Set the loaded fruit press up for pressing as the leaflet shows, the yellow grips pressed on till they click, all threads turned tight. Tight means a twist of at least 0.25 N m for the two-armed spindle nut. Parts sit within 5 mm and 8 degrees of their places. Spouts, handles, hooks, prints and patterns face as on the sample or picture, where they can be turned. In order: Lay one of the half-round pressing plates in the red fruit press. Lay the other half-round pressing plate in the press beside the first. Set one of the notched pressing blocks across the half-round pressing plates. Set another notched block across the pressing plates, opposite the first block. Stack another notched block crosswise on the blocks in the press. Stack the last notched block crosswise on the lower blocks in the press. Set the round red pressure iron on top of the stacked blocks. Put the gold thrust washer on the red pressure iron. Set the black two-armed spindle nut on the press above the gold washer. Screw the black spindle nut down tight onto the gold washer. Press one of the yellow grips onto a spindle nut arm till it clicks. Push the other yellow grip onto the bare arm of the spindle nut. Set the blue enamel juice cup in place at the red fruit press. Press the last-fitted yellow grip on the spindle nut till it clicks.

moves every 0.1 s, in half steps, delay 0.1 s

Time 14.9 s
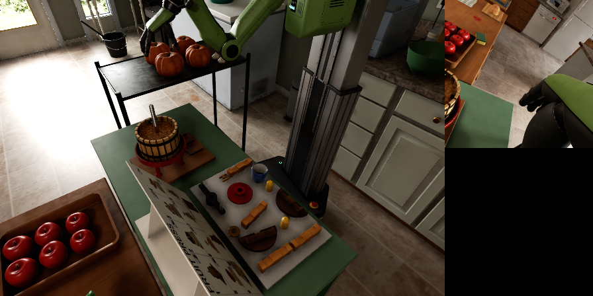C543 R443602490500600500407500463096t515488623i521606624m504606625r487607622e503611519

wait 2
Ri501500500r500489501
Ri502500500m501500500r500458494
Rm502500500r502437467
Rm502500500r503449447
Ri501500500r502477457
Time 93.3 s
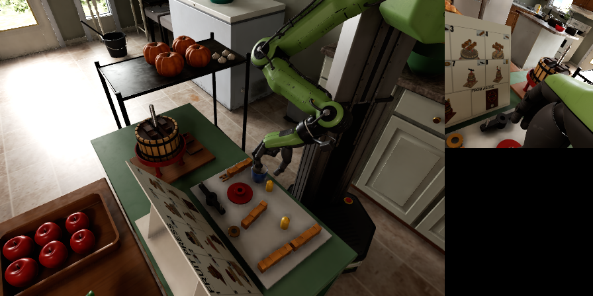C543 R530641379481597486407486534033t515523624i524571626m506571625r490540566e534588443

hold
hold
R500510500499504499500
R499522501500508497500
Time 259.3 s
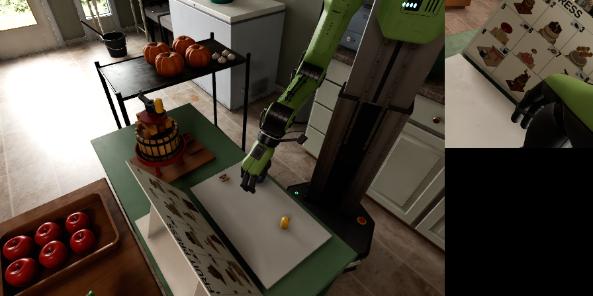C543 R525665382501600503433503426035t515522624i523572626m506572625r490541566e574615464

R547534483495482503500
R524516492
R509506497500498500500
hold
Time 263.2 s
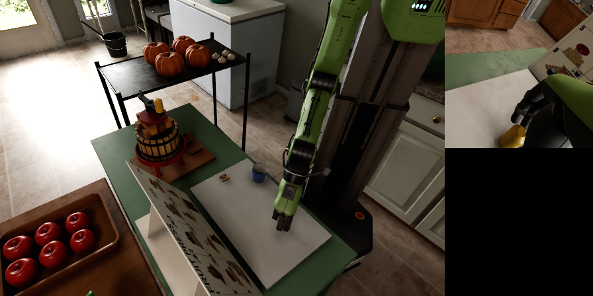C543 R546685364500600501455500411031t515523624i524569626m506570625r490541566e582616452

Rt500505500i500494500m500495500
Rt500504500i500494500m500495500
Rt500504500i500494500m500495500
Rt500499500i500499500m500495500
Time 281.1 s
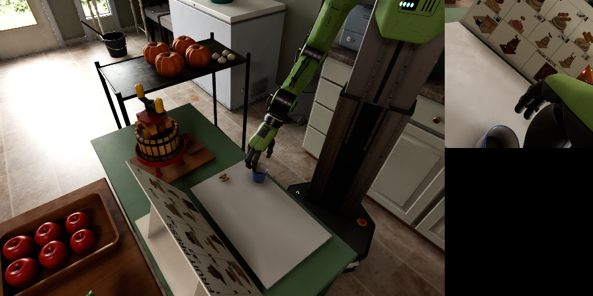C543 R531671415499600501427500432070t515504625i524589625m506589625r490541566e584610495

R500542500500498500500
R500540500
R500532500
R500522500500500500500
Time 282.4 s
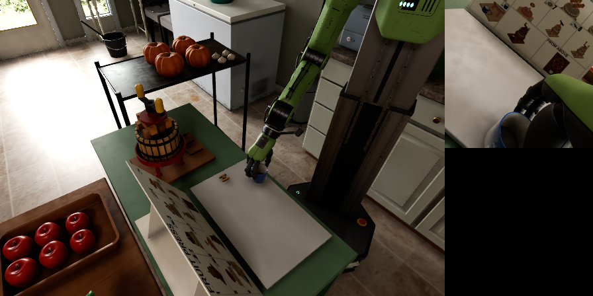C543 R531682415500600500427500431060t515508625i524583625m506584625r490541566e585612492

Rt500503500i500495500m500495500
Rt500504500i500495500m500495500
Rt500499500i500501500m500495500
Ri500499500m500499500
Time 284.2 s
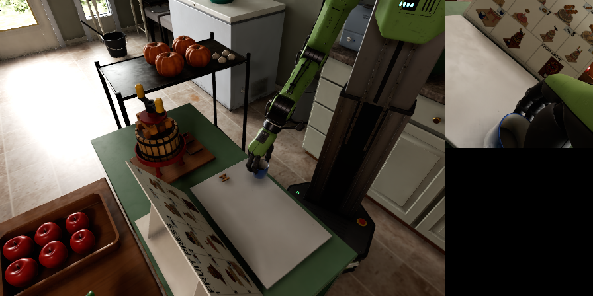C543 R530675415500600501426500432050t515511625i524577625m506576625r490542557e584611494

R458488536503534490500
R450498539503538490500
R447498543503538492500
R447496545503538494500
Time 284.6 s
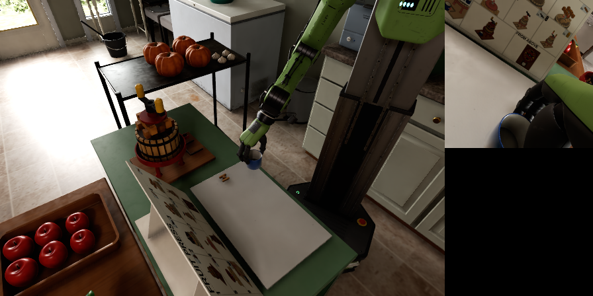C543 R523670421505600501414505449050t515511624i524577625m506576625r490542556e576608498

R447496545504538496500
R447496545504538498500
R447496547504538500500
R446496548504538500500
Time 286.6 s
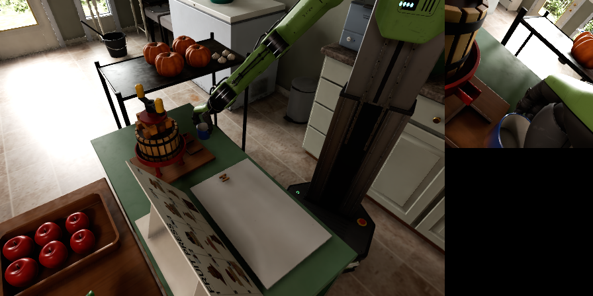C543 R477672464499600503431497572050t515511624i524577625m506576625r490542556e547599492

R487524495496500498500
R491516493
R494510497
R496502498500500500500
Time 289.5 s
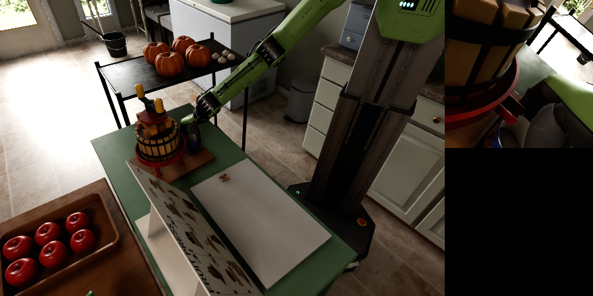C543 R465681457503600496424504565050t514511624i524577625m507576625r490543555e541599478

hold
hold
hold
hold
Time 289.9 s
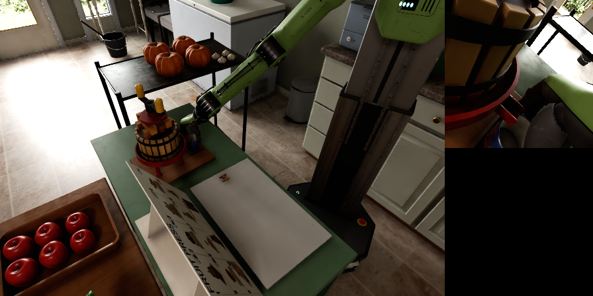C543 R465681457502600496424504565050t515511624i524577625m507576625r490543555e541599478

hold
Rt502520497m499492498
R502502500t501509499i499495499m500496499
Rt500499500i500501500m501500500
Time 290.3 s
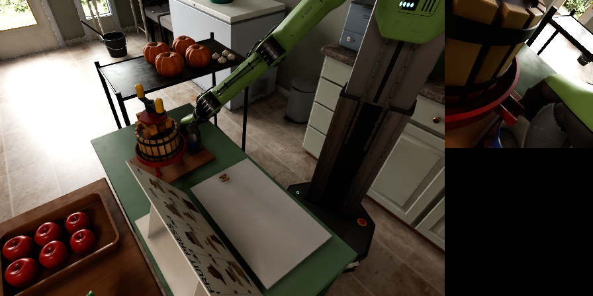C543 R465681457502600496424504565050t515511624i524577625m507576625r490543555e541599478

Rt500498500i500502500m501502500
Rt500498500i500503500m500503500
Rt500497500i500504500m500504500
R500500498t500493500i500510500m500510500r500499503
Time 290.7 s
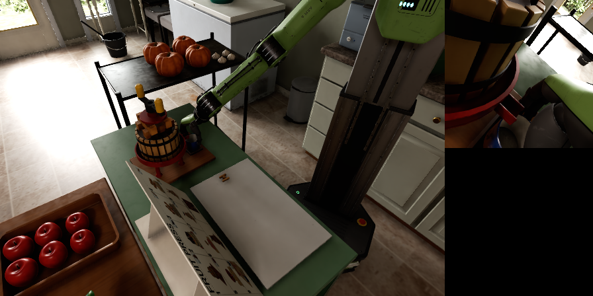C543 R465681458502600496424504565055t515508624i524579625m507578625r490543555e541599478

Rt500495500m499510500r500497506
Rt500498500m499507500r500498507
Rr500498506
Rr500500505
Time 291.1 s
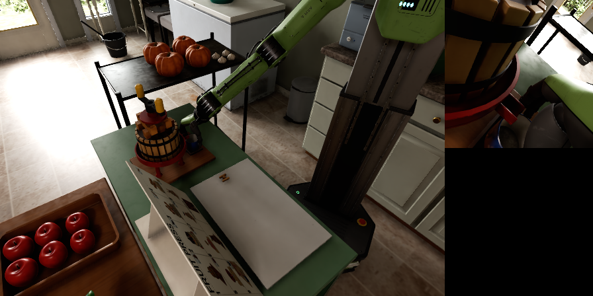C543 R465681457503600496424504565070t515503624i524588625m506589625r490541561e541599478

R502496502500502500500t500501500r500500503
R507490507502502502500r500500502
R516482518504502502500
R527476529506502505500
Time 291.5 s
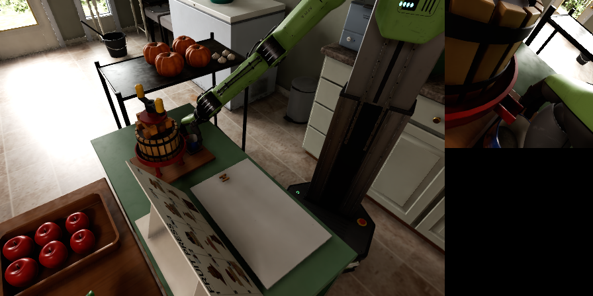C543 R466680458502600497424504565070t514504624i524589625m506589625r490540566e542599479

R538466538507502507500
R547454545509500509500
R550442538509498511500
R554434520507496509500
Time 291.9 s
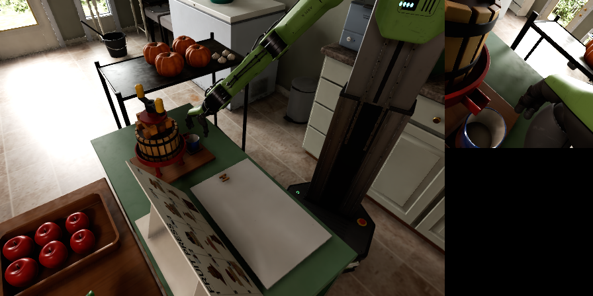C543 R473673466497600502425496566070t514504624i524589625m506589625r490540566e546598494

R554428504507496509500
R553426498505496507500
R547436497505496507500
R537452496
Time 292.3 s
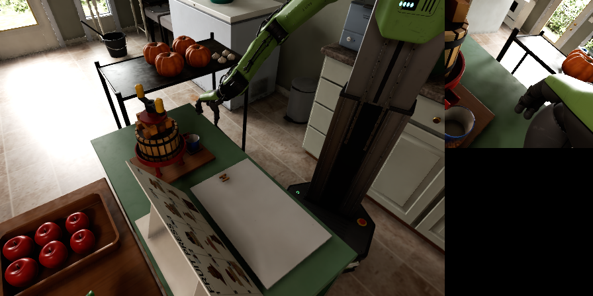C543 R484658468490599507424488564070t514504624i524589625m506589625r490540566e548591508

R521472496502498502500
R508488497502500500500
hold
hold
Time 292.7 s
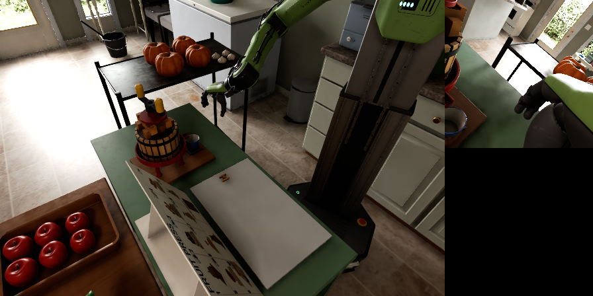C543 R489651468487599508423485562070t514504624i524589625m506589625r490540566e547587512

hold
hold
R488494497502500500500t501505500i500494500m500495500
R475486491504500502500t501512500i500487500m500488500
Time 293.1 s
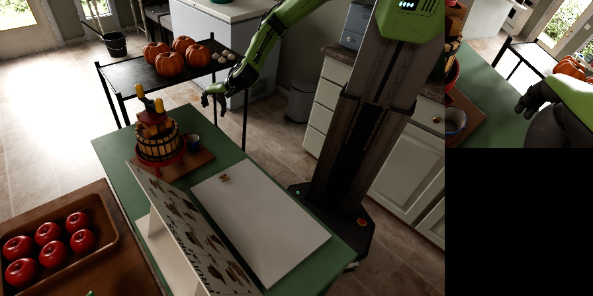C543 R489651468488599509423485562069t514504624i524588625m506589625r490540566e547587512

R457474485506502503500t500512500i500487500m500488500
R442464480508504503500t500511500i500494500m500489500
R426450474510506501500t500503500i500495500m500495500
R418438473510506501500t500502500i500497500m500497500
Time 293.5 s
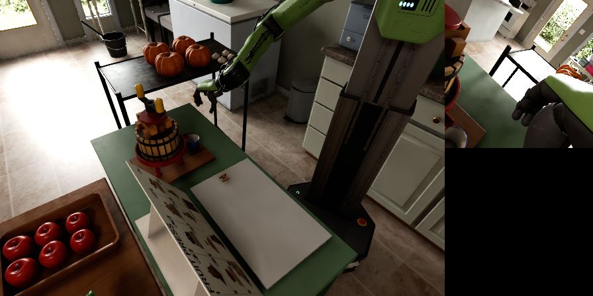C543 R479645465487598513425481563043t515518624i524576625m506575625r490540566e543588507

R416430475508506501500t500499500i499500500
R418428479506506499500t500505499i500498499m500496499r500500499
R420428481504506496500t500503500i500499500m500499500r499500500
R419426483502504496500t500506499i500497500m500498499r500500499
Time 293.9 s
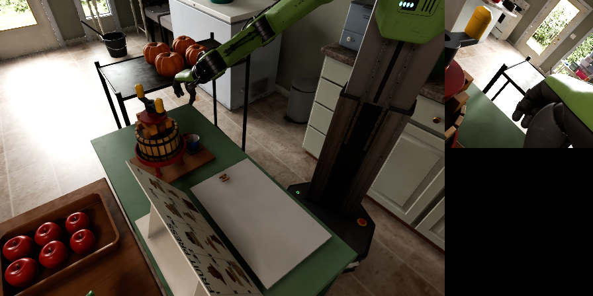C543 R462631460489597519427479565038t515520624i524573625m506572625r490540566e533587494

R419426483498504496500t500499500i500501500m500501500r500500501
R419426483494502495500t500499500i500501500m500501500
R418428479489500493500m500502501
R420430473485498492500
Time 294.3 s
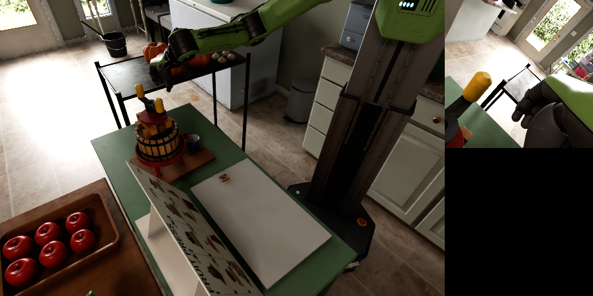C543 R445616456493598517428483568037t515521624i524573625m506572625r490540566e523581482

R423436464481496490500
R432450456477492491500
R456492465483492494500
R482536480
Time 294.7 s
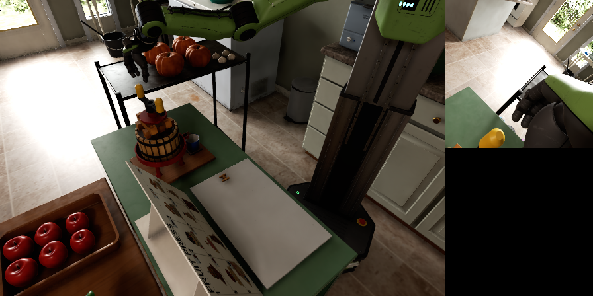C543 R430604448500600503425498566038t515521624i524573625m506573625r490540566e514570466

R497552494498498502500
R500544500
R500530500
R500520498500498500500
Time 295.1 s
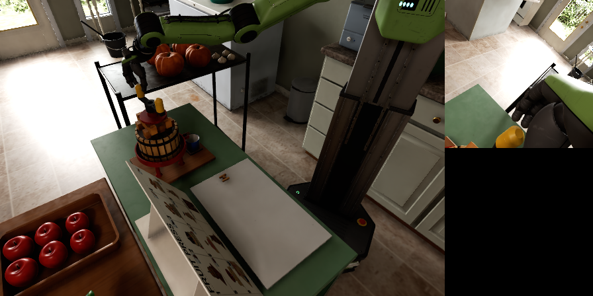C543 R429614447501600501424500565038t515521624i524573625m506573625r490540566e515571463

R500510498
R500502498500500500500
hold
hold
Rt500504501i500496501m500495500
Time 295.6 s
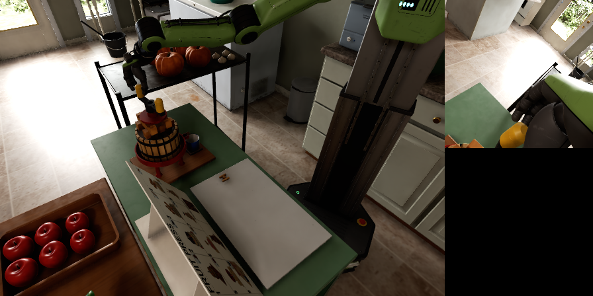C543 R429615447501600500424500565038t515521624i524573625m506573625r490540566e515572463

hold
Rt500505500i500495500m500494500
Rt500506500i500493500m500494500
Rt500506500i500493500m500495500
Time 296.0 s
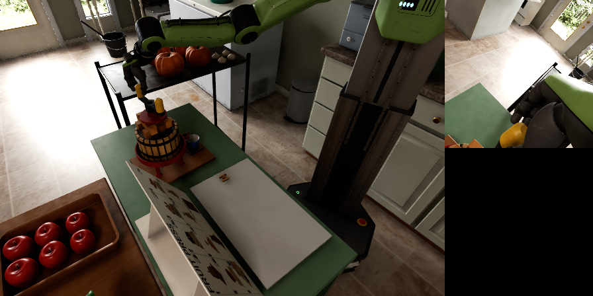C543 R429615447501600500424500565028t515525625i524569626m506567626r490540566e515572463

Ri500494500m500494500
Rt500500499i500493500m500494500
Rt500502499i500497499m500499499
Rt501518494i498491496m500493496r500500498
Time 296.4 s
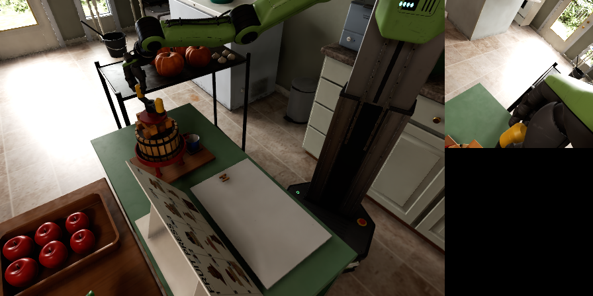C543 R429615447500600500424500565020t515527625i524562626m506562626r490540566e515572463

Rt503534487i497485494m499487493r500500497
Rt505542480i496480492m499482491
Ri497480492m499482491r500500497
Ri497479491m500481491r500500497
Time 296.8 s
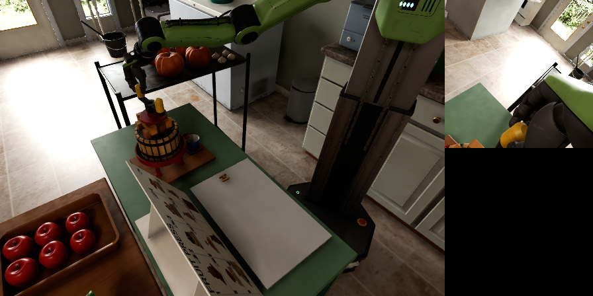C543 R429616446501600501424500565016t514531624i523562626m506562625r490540564e515572463

hold
Rm499481490r500500497
hold
Rr500501497
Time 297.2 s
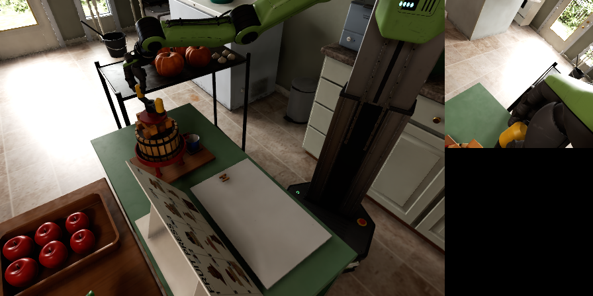C543 R429615447501600501424500565016t515531624i525561625m509562625r490540560e515572463

hold
R500500500500502500500
R504500502500504500500t507539481r500501498
R506500505500506500500
R505500507500506500500
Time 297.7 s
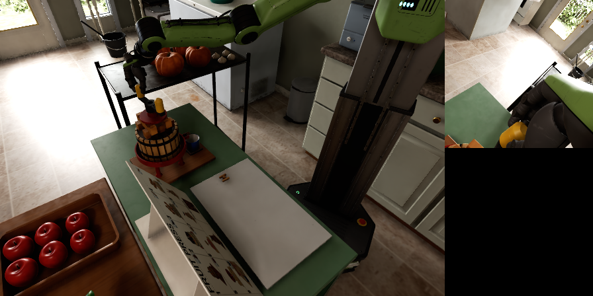C543 R429615447500600500425500566016t515531624i525561625m508562625r490541557e515572463

R507500507500506500500
R509500507500506498500
R509500509500506498500
R509500509
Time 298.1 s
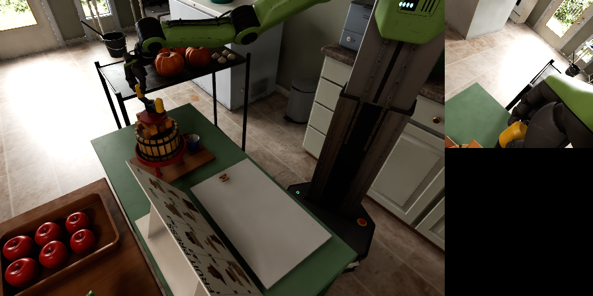C543 R429615447500600500427500568016t516531624i526562625m509562625r490542556e515572463

hold
hold
R509500507
R511500509502504498500
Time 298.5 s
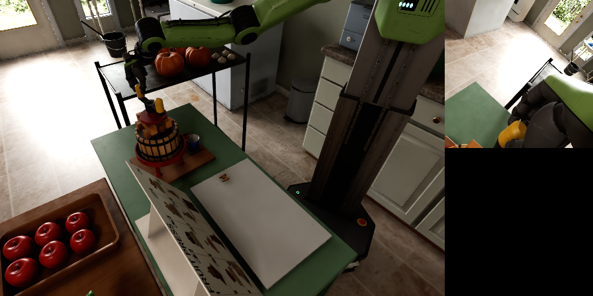C543 R429615447500600500428500569016t517531624i526562625m509562625r490542556e515572463

R513500511502506498500
R515498514502506498500
R515500514502506498500i494476490r500501500
Rm497486493
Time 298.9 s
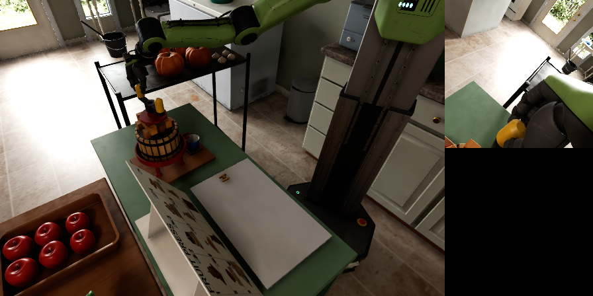C543 R430615448500600500429500571014t519532624i526564626m508558624r490542556e516573464

R509500511500504498500i494472488m498496498
R509500513t502536481i495470487m500506505
R504498504500500500500i495468486m501509506
R500496502t502533483i498472488m500498499
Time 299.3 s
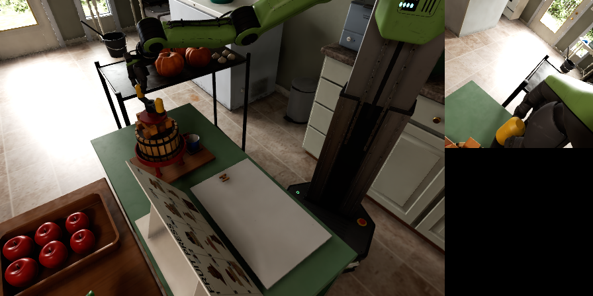C543 R431616448500600501431500572007t519535623i522566626m505547618r490543556e516573464

Rt501532484m500493495
Rt502533483i493471488m499490494
R500496484t503520489i490480493m499490496
R508494479500498500500t500508496
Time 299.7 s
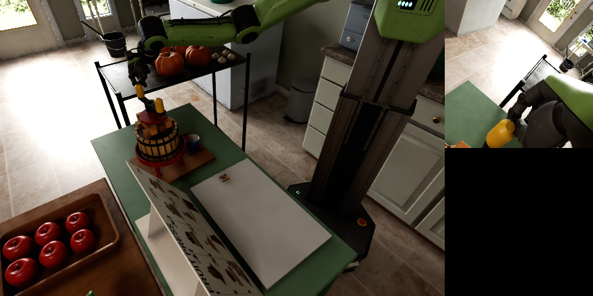C543 R430616451499600500431500572000t519561612i529554623m505547618r490543556e516573465

Rt502506498i493483493
R509498489t502504499i495482492m500500501
R500502500500502500500t501489505i497492495m501509504r500499502
R498502498498504500500t499466512i498509499m502526508r500497506
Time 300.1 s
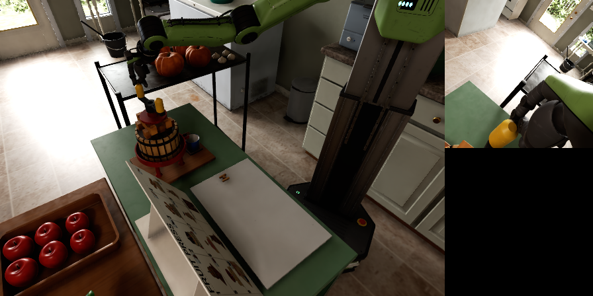C543 R431615450499600500431499572000t516564612i526558626m505542617r490543556e516573465

R501500494t498454512i500520500m500529507r500499507
R505498494t498450512i502521502m501529506r500500507
R505504492t499446509i500514501r500500505
Rt503468500i498505500r500499503
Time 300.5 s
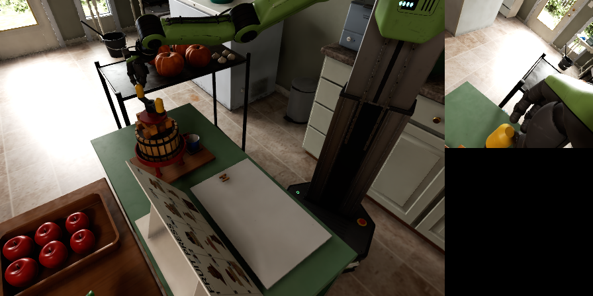C543 R430615451499600499432500573025t513532623i526573625m505570625r490541563e515572464

Rt501496500
R502500504500500500500t500509500
R503498508500502500500t500513500i499500500
R505498507500504500500
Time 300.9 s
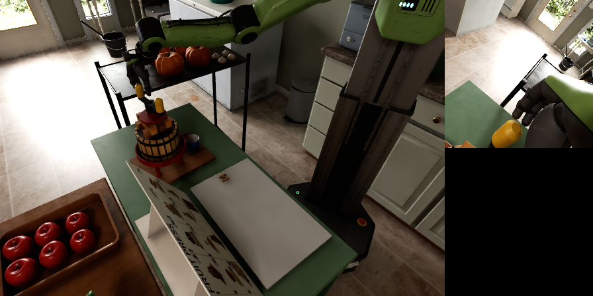C543 R430616450499600500432500573053t515509625i524578625m506577625r490540566e515572464

R506500503500506500500
R508500503500506500500
R507494511500510500500
R506484521500512500500
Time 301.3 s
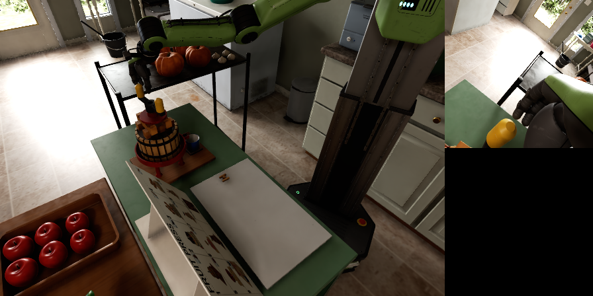C543 R431616451499600500435500576046t515516624i523578625m506577625r490540566e516572465

R503466525502514498500
R505450525502516498500
R510436523502516500500
R514428522502516500500
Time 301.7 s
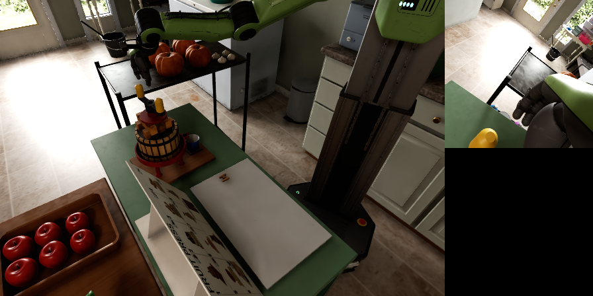C543 R432609456500600501442500582046t515516624i523578625m506577625r490540566e514570467

R514428520500516498500
R514438516500512498500
R513454511502508500500
R511470507502506500500
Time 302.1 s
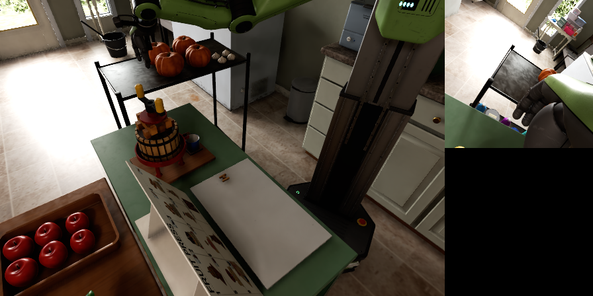C543 R435595460500600501452499587046t515516624i523578625m506577625r490540566e512565469

R506484505
hold
hold
hold
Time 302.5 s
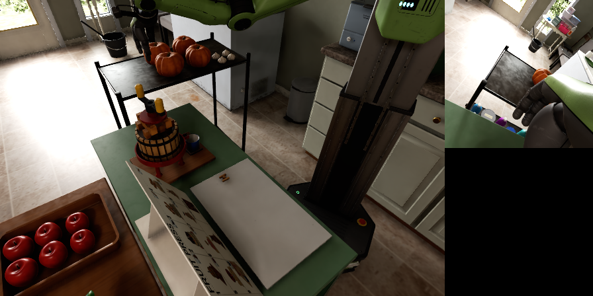C543 R436591461500600502454498589046t515516624i523578625m506577625r490540566e512564470

hold
hold
R502500498
hold
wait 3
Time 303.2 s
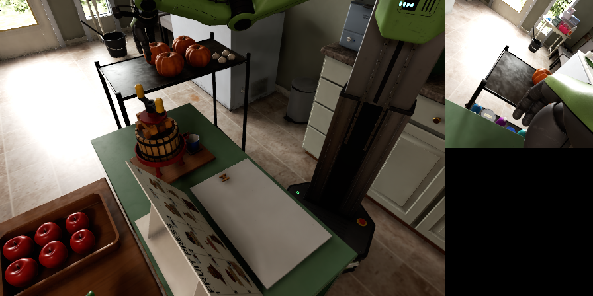C543 R436591461500600502454498589046t515516624i523578625m506577625r490540566e512564470

R500500500
hold
hold
hold
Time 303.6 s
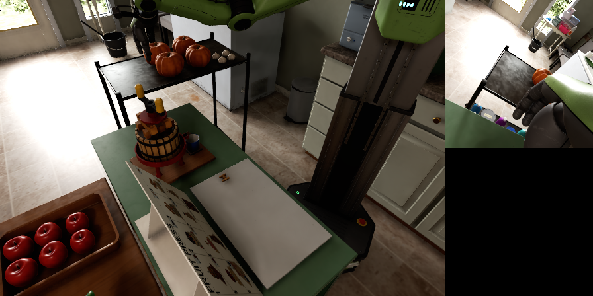C543 R436591461500600502454498589046t515516624i523578625m506577625r490540566e512564470

hold
hold
hold
hold
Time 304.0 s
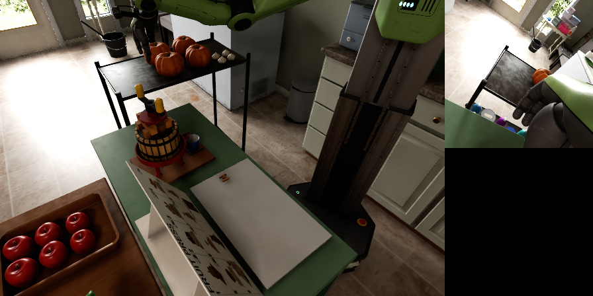C543 R436591461500600502454498589046t515516624i523578625m506577625r490540566e512564470

done
